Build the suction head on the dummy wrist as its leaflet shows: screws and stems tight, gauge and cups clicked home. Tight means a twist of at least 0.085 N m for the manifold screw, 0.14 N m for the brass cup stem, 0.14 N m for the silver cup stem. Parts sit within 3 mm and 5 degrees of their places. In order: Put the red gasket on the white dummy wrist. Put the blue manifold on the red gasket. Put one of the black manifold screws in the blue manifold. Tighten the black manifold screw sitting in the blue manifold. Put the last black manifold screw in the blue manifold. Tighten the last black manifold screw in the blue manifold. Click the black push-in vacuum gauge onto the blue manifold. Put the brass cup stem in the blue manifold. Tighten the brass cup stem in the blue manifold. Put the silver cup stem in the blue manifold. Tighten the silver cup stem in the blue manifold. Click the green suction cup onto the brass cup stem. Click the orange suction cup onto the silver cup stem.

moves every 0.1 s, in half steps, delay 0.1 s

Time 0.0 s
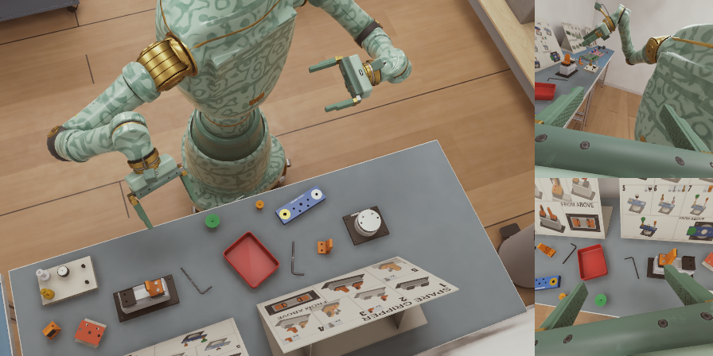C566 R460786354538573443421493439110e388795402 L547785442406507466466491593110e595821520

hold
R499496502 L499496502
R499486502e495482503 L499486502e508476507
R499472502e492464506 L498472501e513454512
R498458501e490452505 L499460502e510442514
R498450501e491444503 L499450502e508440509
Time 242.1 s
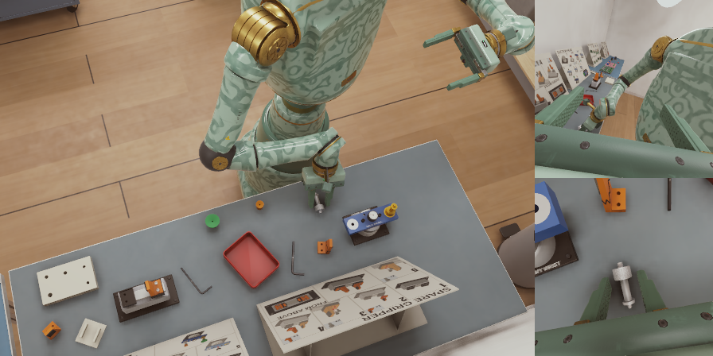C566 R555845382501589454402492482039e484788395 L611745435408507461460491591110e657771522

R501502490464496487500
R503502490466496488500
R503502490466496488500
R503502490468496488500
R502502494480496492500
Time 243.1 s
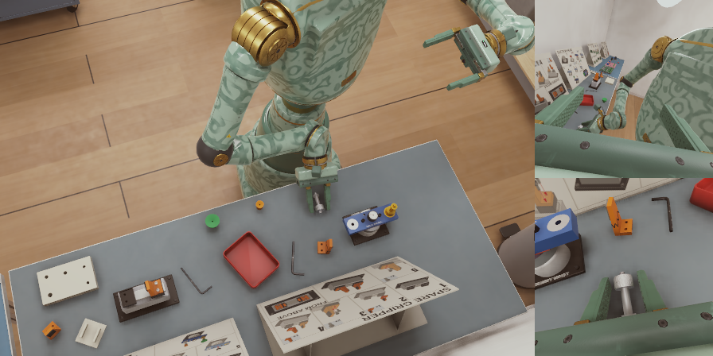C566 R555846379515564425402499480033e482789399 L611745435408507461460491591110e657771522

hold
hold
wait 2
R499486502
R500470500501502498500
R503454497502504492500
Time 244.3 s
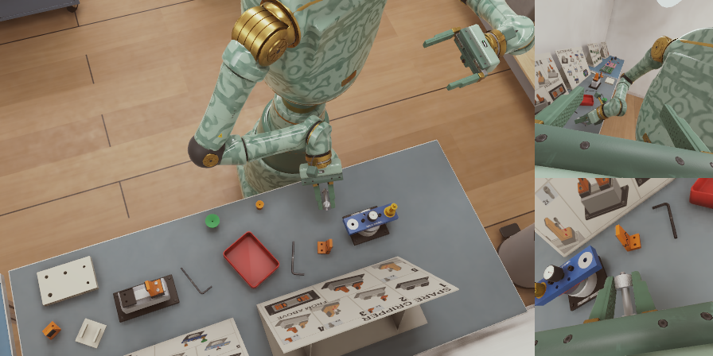C566 R559831376524568431404529495024e477786396 L611745435408507461460491591110e657771522

R527480479534532443500
R527482481538532445500
R524486482541532448500
R524488484542532450500
R524490484546532453500e486482490
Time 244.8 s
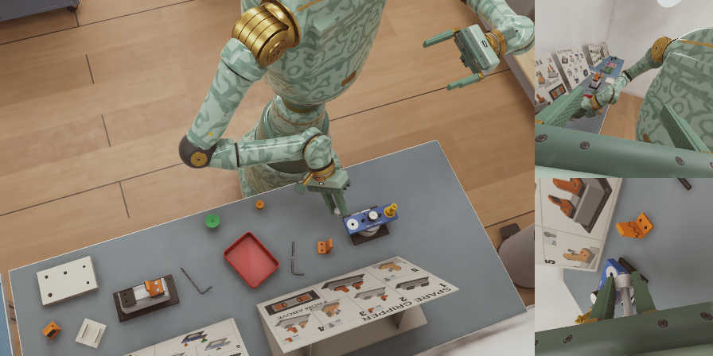C566 R566827370542573446435566538024e472781394 L611745435408507461460491591110e657771522

R523490486547532456500e488484490
R521490487551534457500
R518492489552534459500
R518492489553532464500
R517492491554532466500
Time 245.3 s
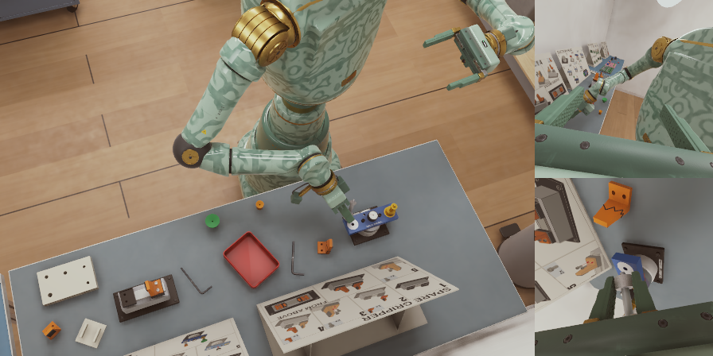C566 R573824366559573467484551584024e469778392 L611745435408507461460491591110e657771522

R515496492556532469500
R512498493554530473500
R510500495546524479500
R506504494538518485500
R503508497526512491500
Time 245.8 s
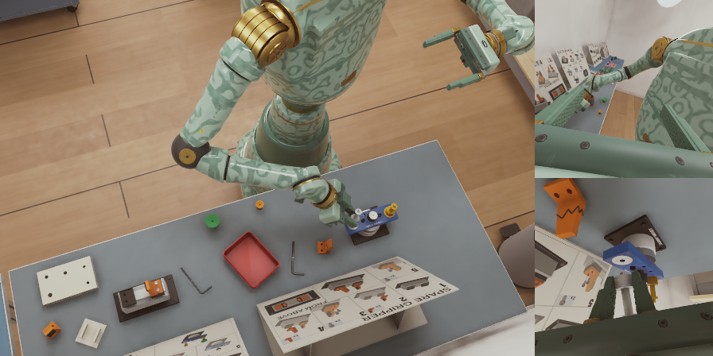C566 R576824365569570483513512598024e468777392 L611745435408507461460491591110e657771522

R502510499516508495500
R502508501
hold
hold
hold
R500502500
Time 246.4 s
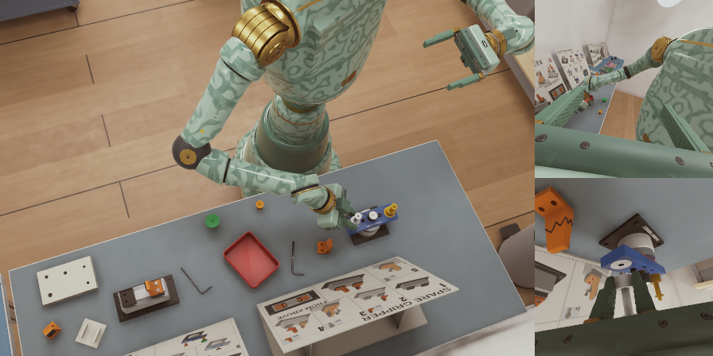C566 R577826364571569486518501598024e469777391 L611745435408507461460491591110e657771522

R500506500
R499508502
R499510502
R500512500
R500510500
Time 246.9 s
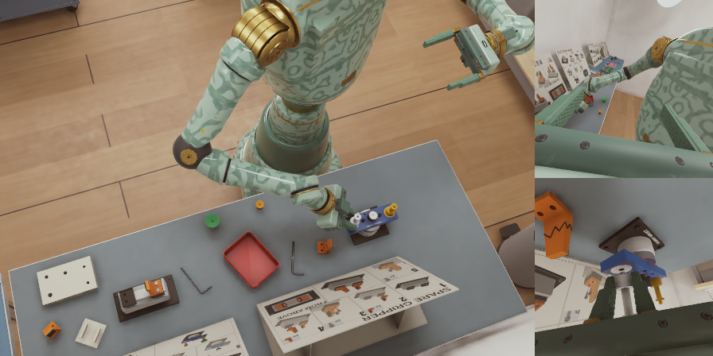C566 R577828364571569486518501598024e469778392 L611745435408507461460491591110e657771522

R500506500
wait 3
R500500500
R500502500
R500504500
R500500500
hold
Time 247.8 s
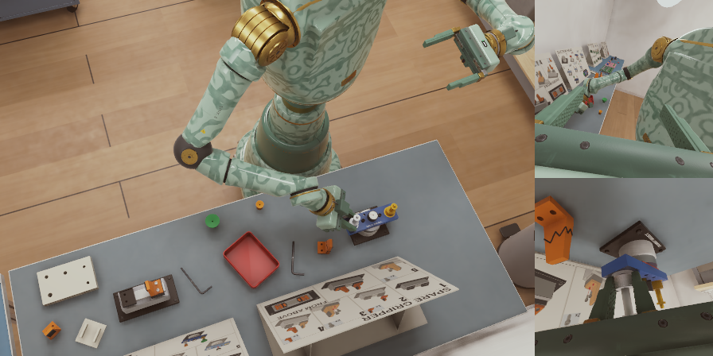C566 R577829364571569486518501598024e469778392 L611745435408507461460491591110e657771522

hold
hold
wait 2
R500500500500500500512
hold
R502496501499500502500
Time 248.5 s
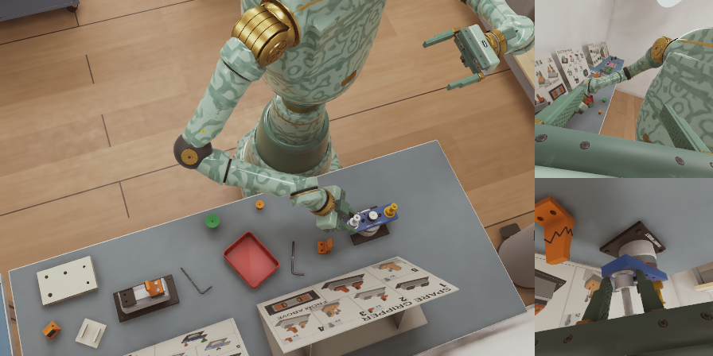C566 R577829364571569486518501598036e469778392 L611745435408507461460491591110e657771522

R504486501502500513500
R504478499506500527500
R502482499507500533500
R500494500506500535500
R498500501508500536500
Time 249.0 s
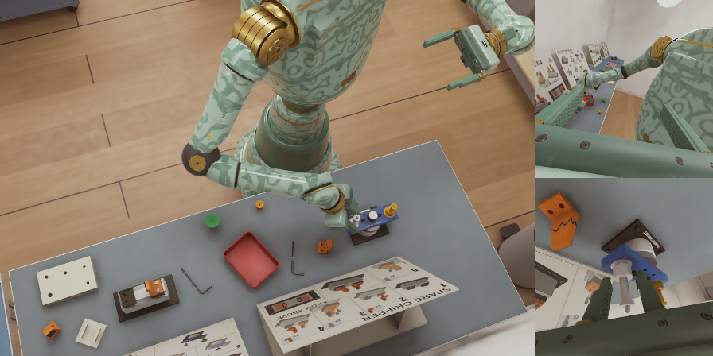C566 R577826364556582489518501598036e475777387 L611745435408507461460491591110e657771522

R498502501508500536500
R498502501506500535500
R498502501505498537500
R498502501507500538500
R498502499508500536500
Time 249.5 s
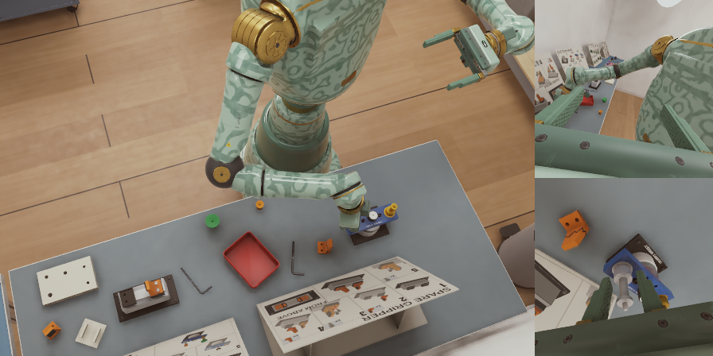C566 R577827364526596494518501598036e489777380 L611745435408507461460491591110e657771522

R496504499506500535500
R496506501506494535500
R498504501501458523500
R499502502500416508500
R498500501499394502500
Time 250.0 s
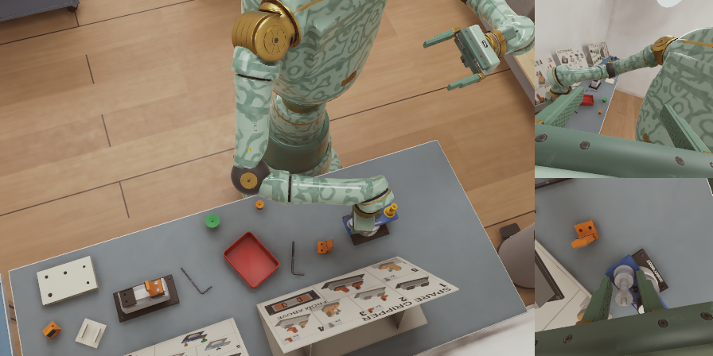C566 R576828364500600500497500600036e504775375 L612745435408507461460491591110e657771522

R498498499500388500500e499502502
R500500500500388500500
R500500500500390500500
R500498500500390500500
R500498500500388500500e499502502
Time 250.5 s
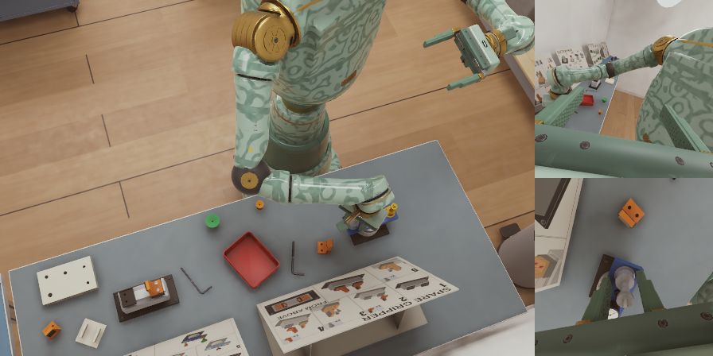C566 R576828364500600500413500549036e504775375 L611745435408507461460491591110e657771522

R500500500500388500500
R499500502500394500500
R500500500500430500500
R500498500500472500500
hold
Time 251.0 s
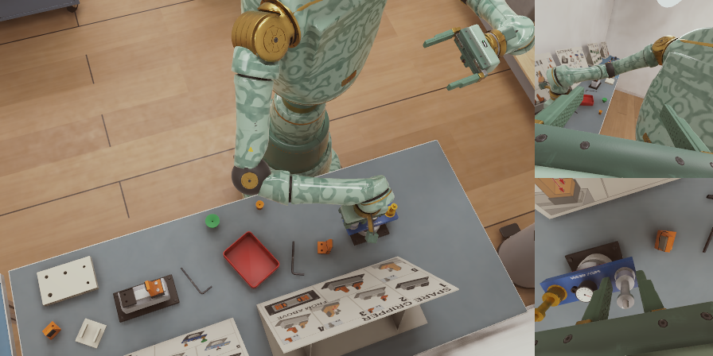C566 R576828364500600500405500468036e505774375 L611745435408507461460491591110e657771522

hold
R498500501501506498478
R495500503501518498500
R496500501501552498500
R497498503500584500500
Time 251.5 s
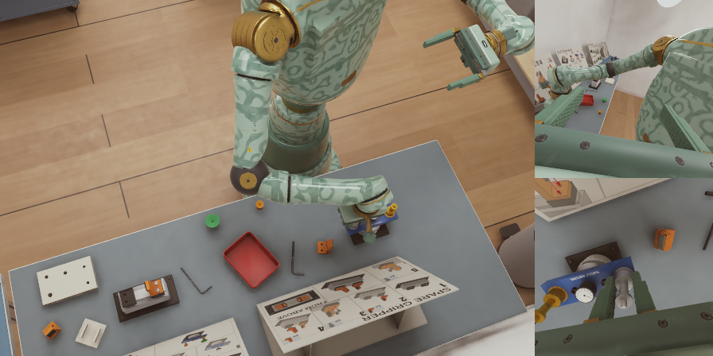C566 R576828364501600500403501478024e504774375 L611745435408507461460491591110e657771522

R498498501500600500500e501506504
R499498502502602501500
R499498502502604501500
R499500502500602500500
R499500502500602500500
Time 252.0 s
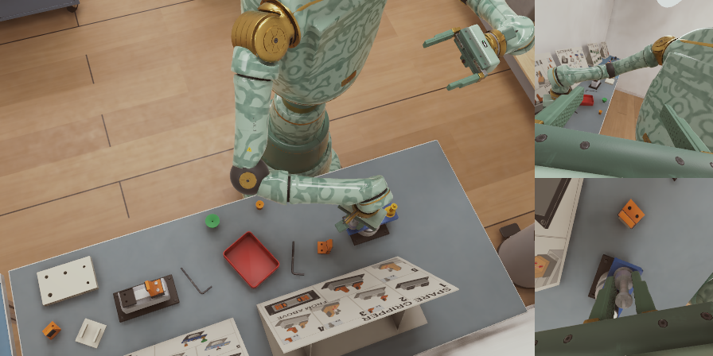C566 R575828364501600500423501564024e504775375 L611745435408507461460491591110e657771522

R499500502502602501500
R499500502502602501500e499504504
R499500502500602500500
R499500502500604500500
R499500502501604498500
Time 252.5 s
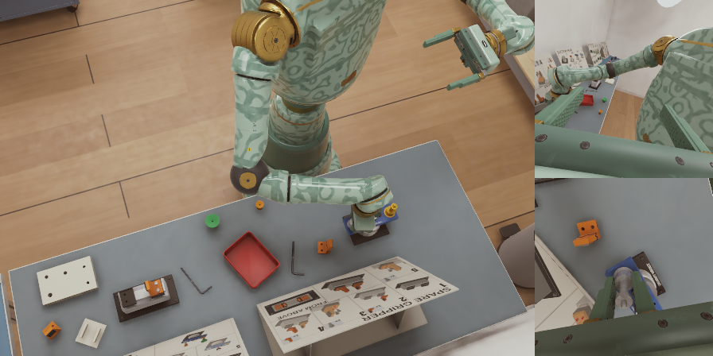C566 R575828364500600499508501600023e504775375 L611745435408507461460491591110e657771522

R499500502501602498500
R499500502502602501500
R500500500502602501500e501504502
R500500500500602500500
R498500499500602500500
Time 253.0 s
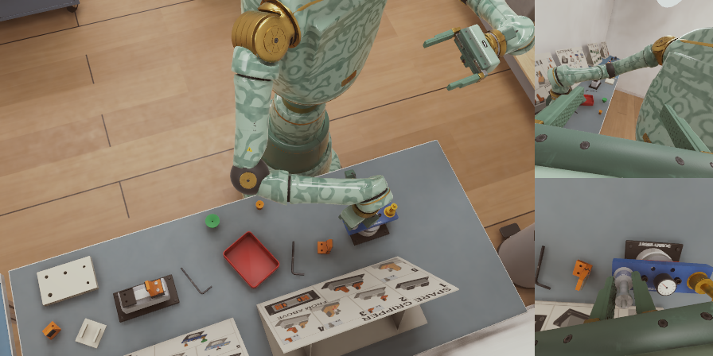C566 R575828365500600500586500551023e504775375 L611745435408507461460491591110e657771522

R498500499500602500500
R498500499500604500500
R498500499500604500500e498504506
R498500499500602500500
R498500499500594500500
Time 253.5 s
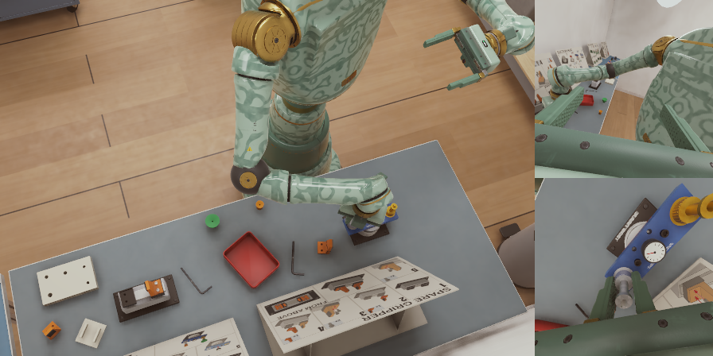C566 R576828365501600500591500460023e504775376 L611745435408507461460491591110e657771522

R498500499500560500500
R498500501500522500500
R498500501500504500500
hold
R498500501500498500510
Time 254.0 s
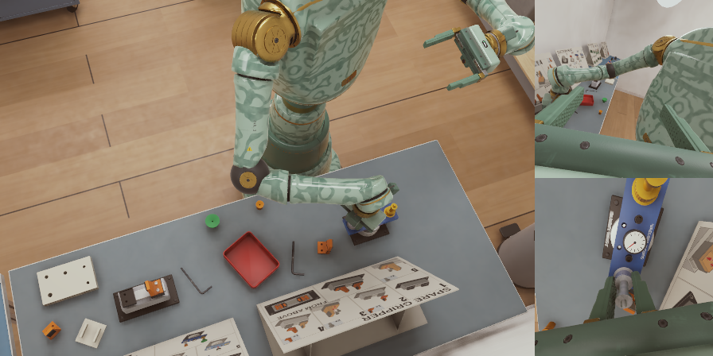C566 R576828365501600500571499429023e504775376 L611745435408507461460491591110e657771522

R498498501500492500500
R498498499500482500500
R500498500500446500500
R500498500500408500500
R500498500500392500500e499504502
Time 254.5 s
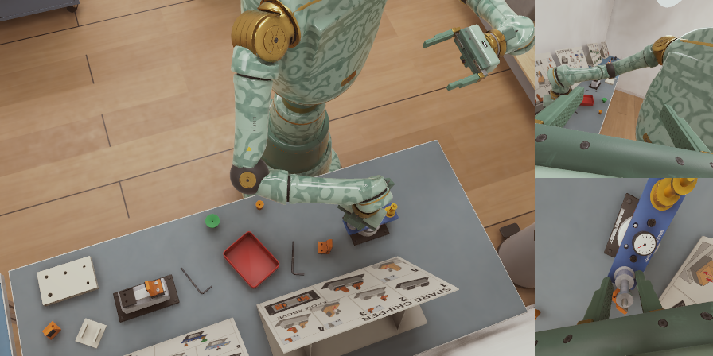C566 R575828365501600500588500452033e504775376 L611745435408507461460491591110e657771522

R500500500500390500500
R499500502500388500500
R500498500498388499500
R500498500498388499500
R500500500500388500500e499502502
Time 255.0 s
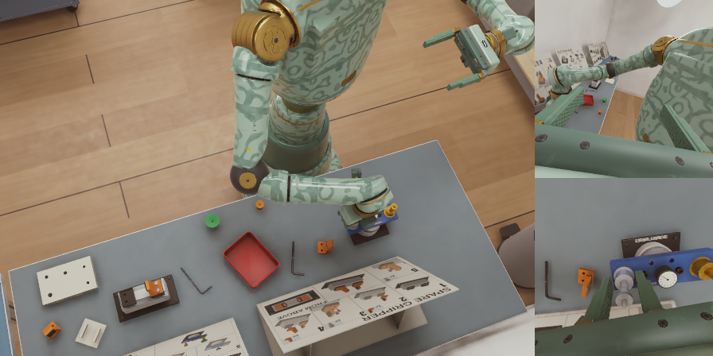C566 R575828364501600499586500551033e504775375 L611745435408507461460491591110e657771522

R499500502500388500500
R499500502500388500500
R498498499500388500500
R498500499500390500500e499502502
R500500500500390500500
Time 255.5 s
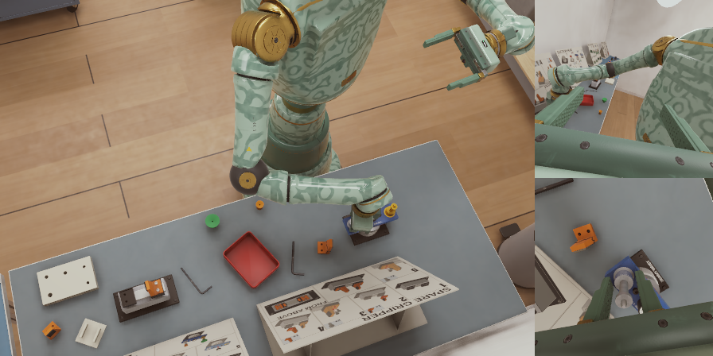C566 R575828364501600500499500600033e504775375 L611745435408507461460491591110e657771522

R499500502500388500500
R500498500498388499500
R500498500498388499500
R500500500500388500500e501504502
R500500500500388500500
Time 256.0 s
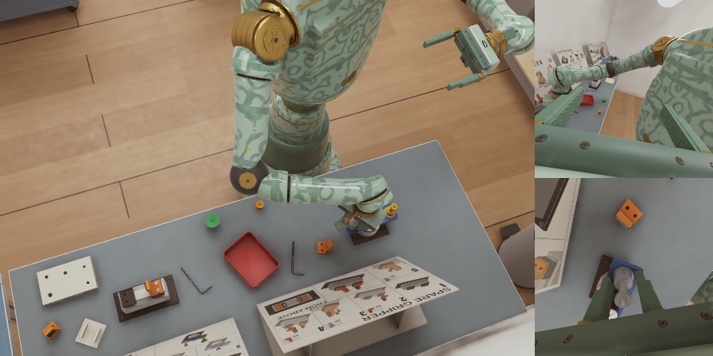C566 R575828364500600500409500541033e504775375 L611745435408507461460491591110e657771522

R499500502500388500500
R499498502498390499500
R500498500501390498500
R500498500501388498500e499502502
R500500500500388500500
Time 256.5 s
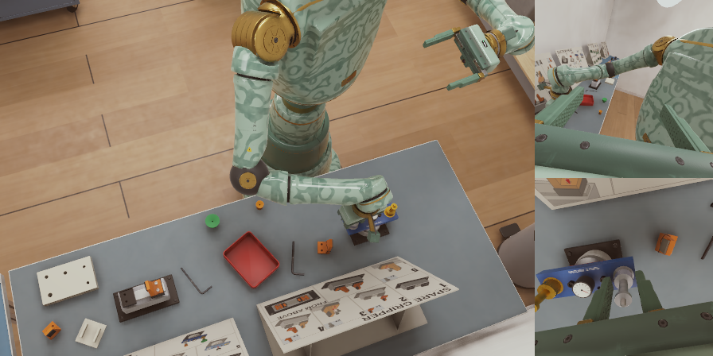C566 R575828364501600500413501451033e504774375 L611745435408507461460491591110e657771522

R499500502498388499500
R500500500498388499500
R498498499500388500500e499502502
R498498499500388500500
R499500502500398500480
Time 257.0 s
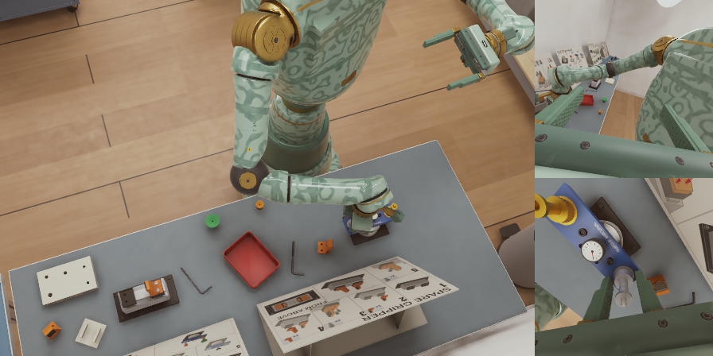C566 R575828364500600500498500400033e504774375 L611745435408507461460491591110e657771522

R500500500500442500500
R499500502501494498500
R499500502501548498500
R499500502502588501500
R499500502502606501500
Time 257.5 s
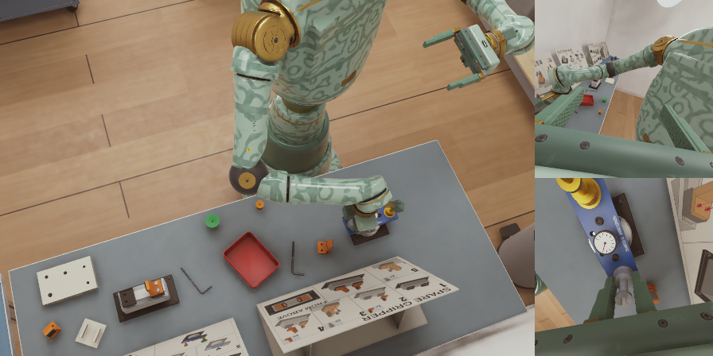C566 R575828364501600500510500401024e503774375 L611745435408507461460491591110e657771522

R500500500500608500500e503504503
R500500500500608500500
R500500500500608500500
R500500500502608501500
R500500500502610501500
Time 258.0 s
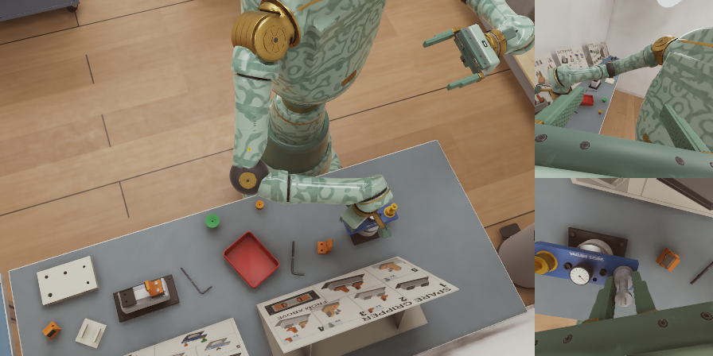C566 R575828365501600500422500438024e504775375 L611745435408507461460491591110e657771522

R500500500500610500500e501504504
R498500499500608500500
R498500499500608500500
R498500499500608500500
R498500499500608500500
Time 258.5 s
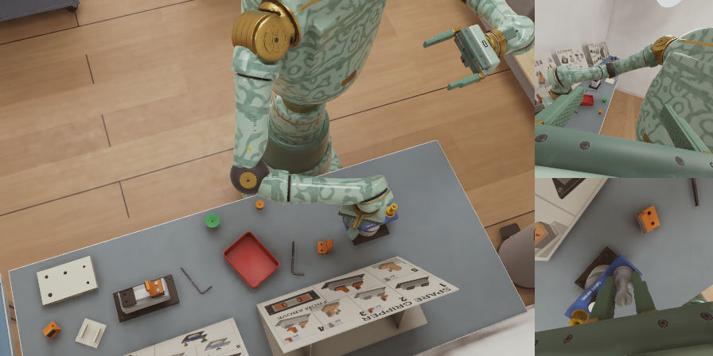C566 R576828365501600500406501534024e504775375 L611745435408507461460491591110e657771522

R498500499500608500500e499504502
R496500499500608500500
R496500499500608500500
R496500501500608500500
R496500501502608501500
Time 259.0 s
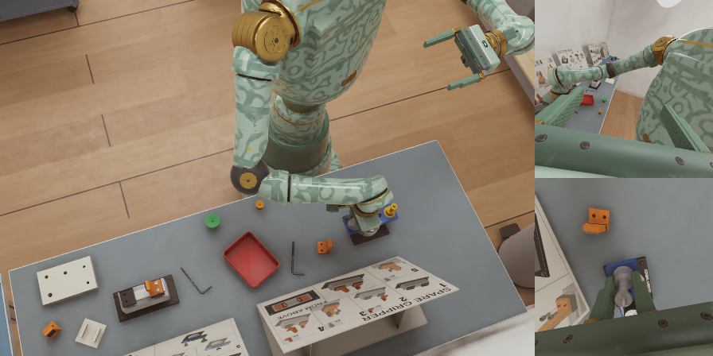C566 R576828365501600500478501598024e504775375 L612745435408507461460491591110e657771522

R496500501502608501500e501504504
R496500501502608501500
R496500501502610501500
R495500503502610501500
R497500503502608501500
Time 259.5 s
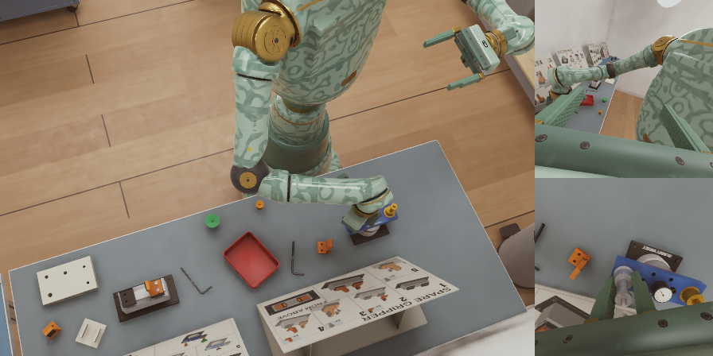C566 R576828364501600499571500570024e504775376 L612745435408507461460491591110e657771522

R497500503502608501500e499504502
R497500503502608501500
R497500503502608501500
R497500503502608499500
R499500504501600498500e499504504
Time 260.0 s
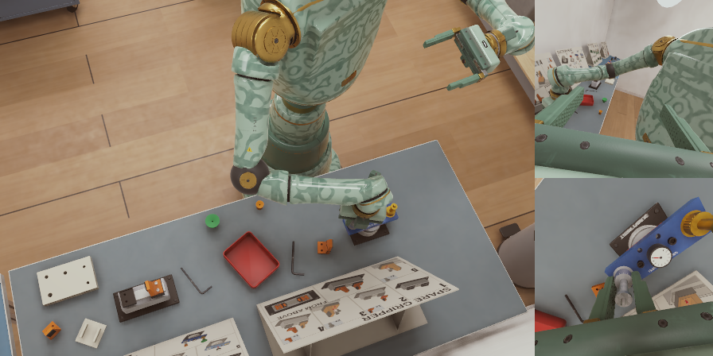C566 R575828364501600500597499478024e504775376 L611745435408507461460491591110e657771522

R499500504500564500500
hold
hold
hold
Re499494496
Re497480482
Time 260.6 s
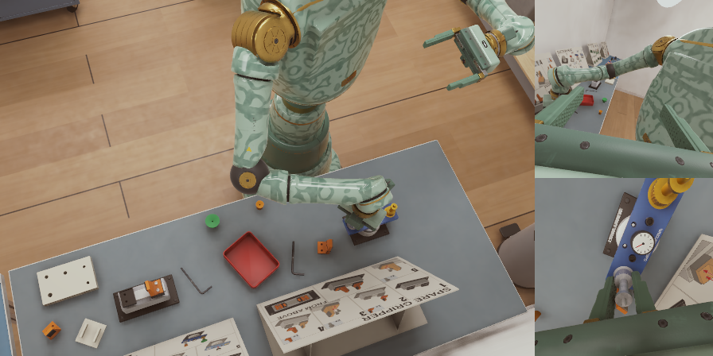C566 R575828364501600499582499443024e504776376 L611745435408507461460491591110e657771522

Re497468474
Re497464474
R499500504500498500510e499466477
R499500504500494500500e500480487
R500498500500480500500
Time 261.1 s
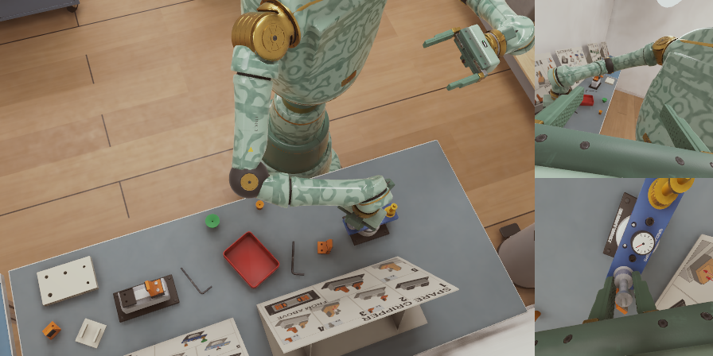C566 R575829365501600500582499443033e503768370 L611745435408507461460491591110e657771522

R500498500500442500500
R500500500500406500500
R500498500500392500500
R500498500500390500500
R500500500500388500500
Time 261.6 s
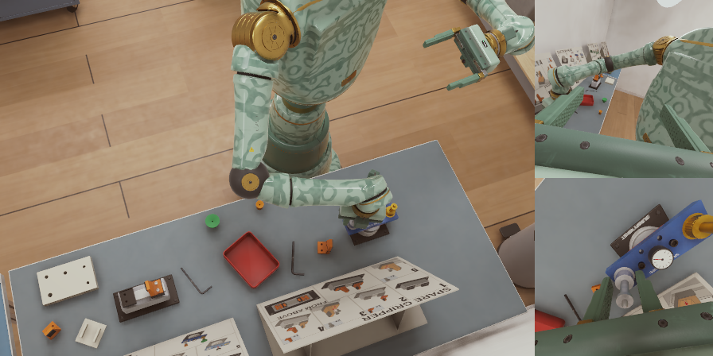C566 R575828365501600500600499510034e503767370 L611745435408507461460491591110e657771522

R498500499500390500500
R500498500500390500500
R499498502500390500500
R499500502500390500500
R498500499500388500500e499508504
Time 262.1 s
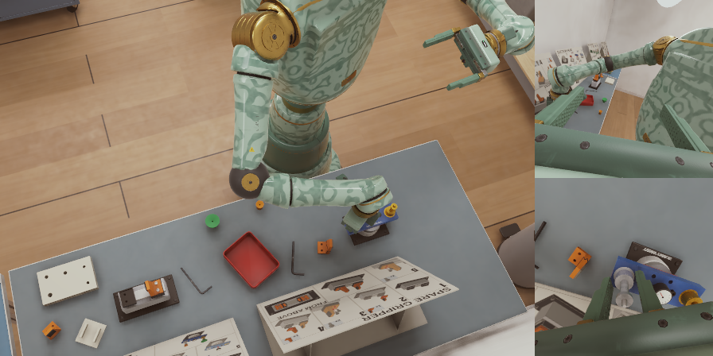C566 R575828365501600500552500585034e503767370 L611745435408507461460491591110e657771522

R498500499498388499500
R499500502498390499500
R500498500500390500500
R500498500500390500500
R500500500500390500500
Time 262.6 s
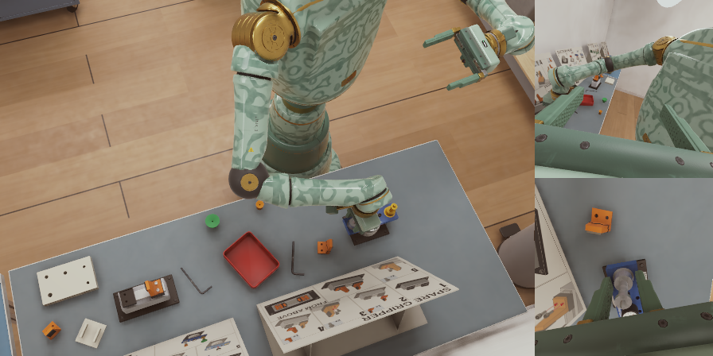C566 R575828365501600500453500588034e503768370 L611745435408507461460491591110e657771522

R500500500498390499500
R500498500498390499500
R499498502500390500500
R499500502500388500500
R500500500500388500500
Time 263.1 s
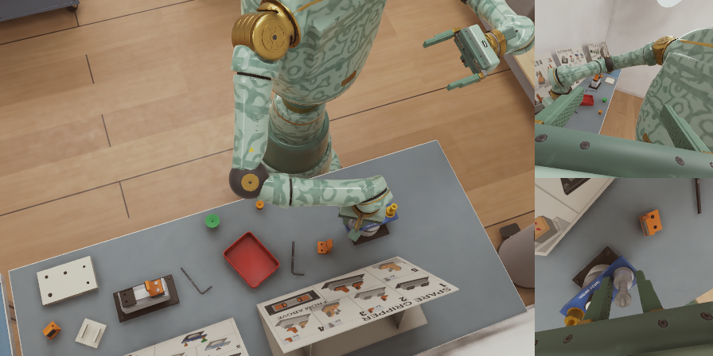C566 R575828365501600500400501506034e503767370 L611745435408507461460491591110e657771522

R500500500500390500500e499506504
R500500500500390500500
R499500502500390500500
R500498500499390498500
R500498500501390498500
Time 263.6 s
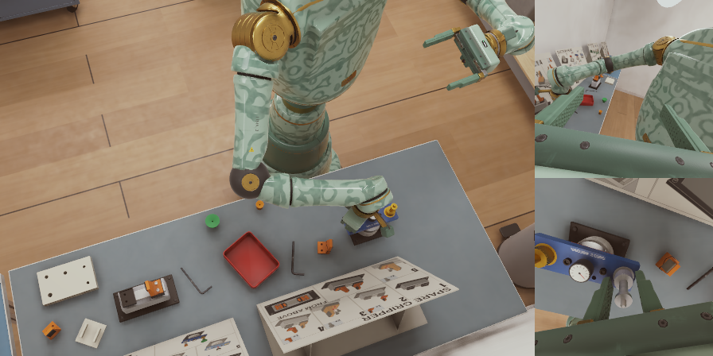C566 R575828365500600500452500412034e503768370 L611745435408507461460491591110e657771522

R498498499500396500500
R500500500500420500500
R500500500500444500500
R499500502500454500500
R499498502500456500500
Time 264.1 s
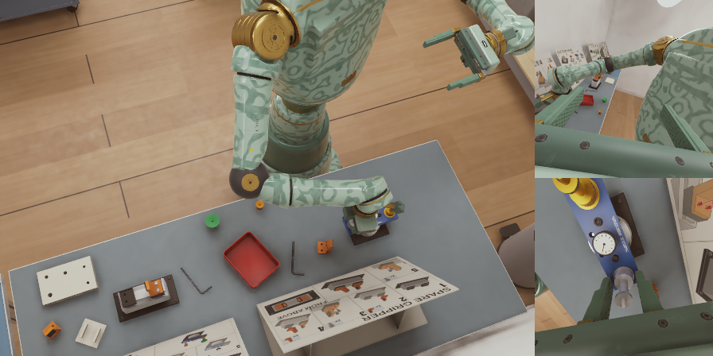C566 R575828364500600500526500403034e504768370 L611745435408507461460491591110e657771522

R499496502500462500480e500536527
R500498500500484500500
R498504501500514500500e499524518
R498504501500556500500
R498504501500594500500
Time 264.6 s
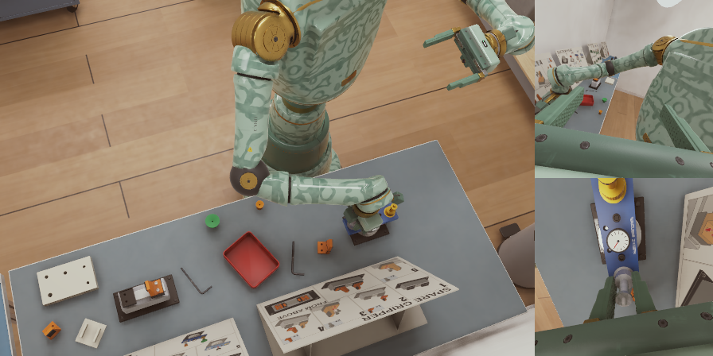C566 R576828365501600500537500407023e504773374 L611745435408507461460491591110e657771522

R498504501500610500500
R498504501500614500500
R498504501502614501500
R498504501502614501500
R498504501502614501500e501506504
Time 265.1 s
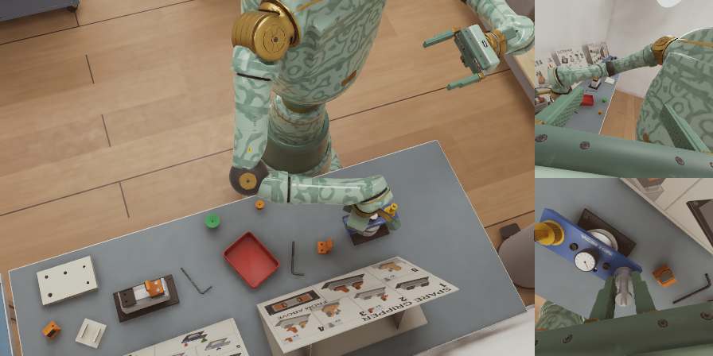C566 R576828364501600500451500413023e503773374 L611745435408507461460491591110e657771522

R498504501502612501500
R498504501502612501500
R498504501502614501500
R498504501502614501500
R498504501500614500500e499506504
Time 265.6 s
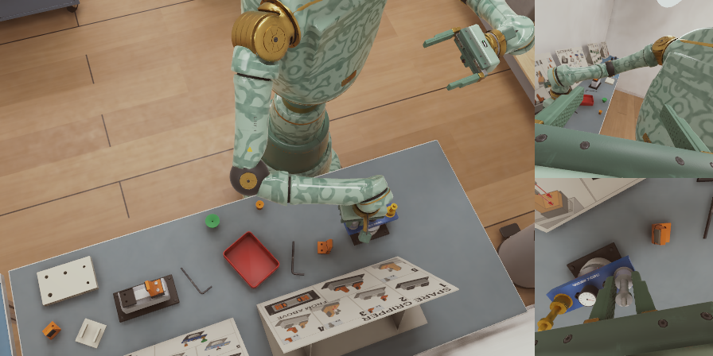C566 R576828364501600500400501497023e504773374 L611745435408507461460491591110e657771522

R498504501500614500500
R498504501500614500500
R499504502502614501500
R499504502502614499500
R499504502500612500500
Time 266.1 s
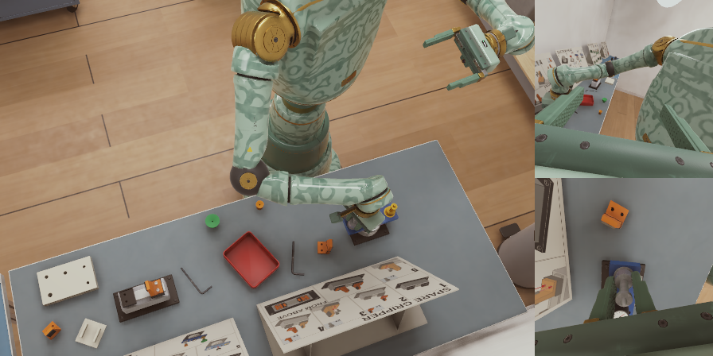C566 R575828364500600500455500590023e504773374 L611745435408507461460491591110e657771522

R499504502500612500500e500506506
R499504502500614500500
R499504502500614500500
R499504502502614501500
R499504502500614500500
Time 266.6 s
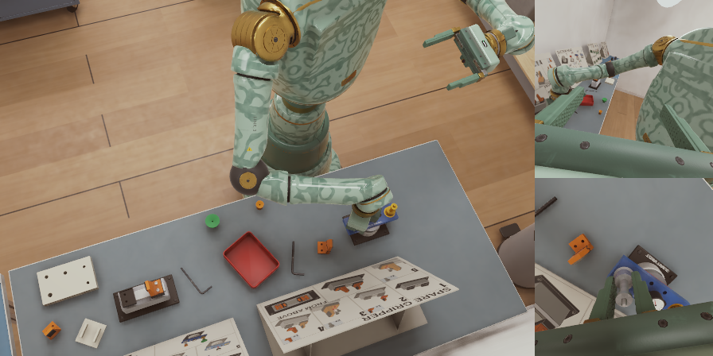C566 R575828364501600499545500590023e504774374 L611745435408507461460491591110e657771522

R498504499500614500500
R498504499501614498500e498506506
R498504499500614500500
R498504499500612500500
R498504499500612500500
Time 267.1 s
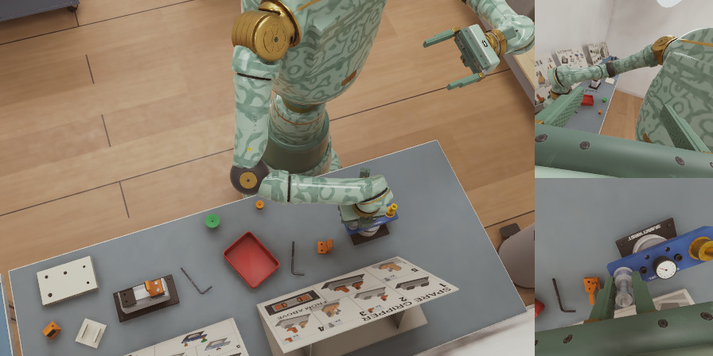C566 R576828365500600500600500497023e504774375 L611745435408507461460491591110e657771522

R498504499500604500500
R498504501500564500500
R498504501500524500500
hold
hold
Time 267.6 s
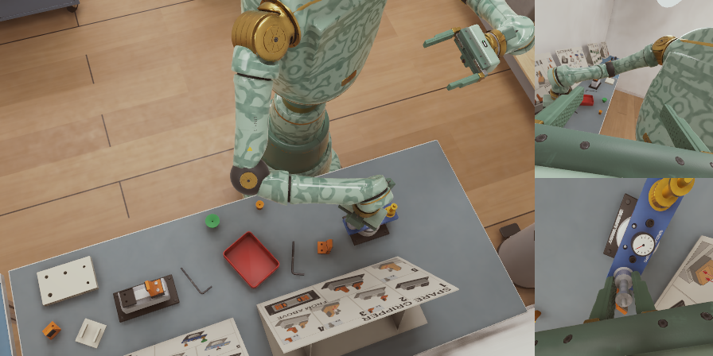C566 R576828365500600500582499443023e504774375 L611745435408507461460491591110e657771522

R500500500500500500500
hold
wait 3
Re498490493
Re496480484
R500500500500502500510e497476482
